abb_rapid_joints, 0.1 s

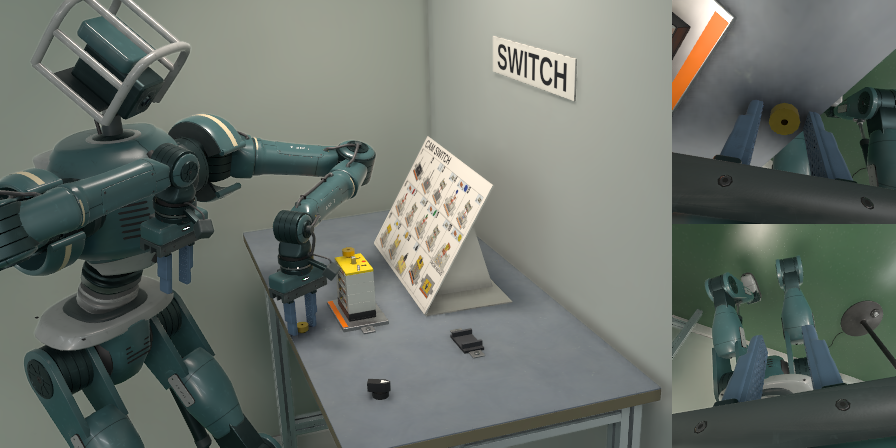R joints 111 41 -89 128 -58 92 -92, 276 -120 1023, -17 -1 -99, 0 -100 1, 33. L joints 75 51 -96 132 71 -84 -108, 307 164 817, 0 0 -100, -20 -98 0, 39. Torso joints 347. Base. Camera 1269 -998 1586, -56 75 -35, 82 57 -7
T_ROB_R: MoveAbsJ [111.3,41.0,-89.3,128.1,-58.5,92.3,-92.2], vmax, fine, tool0;
T_ROB_R: g_MoveTo 33.4;
T_ROB_L: MoveAbsJ [74.6,50.7,-95.7,132.5,70.8,-84.1,-108.3], vmax, fine, tool0;
T_ROB_L: g_MoveTo 39.0;
Set_torso [346.8];
Set_base [0.0,0.0,0.0];

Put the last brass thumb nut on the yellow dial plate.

T_ROB_L: g_MoveTo 2.2;
Set_base [0.1,-0.1,0.0];
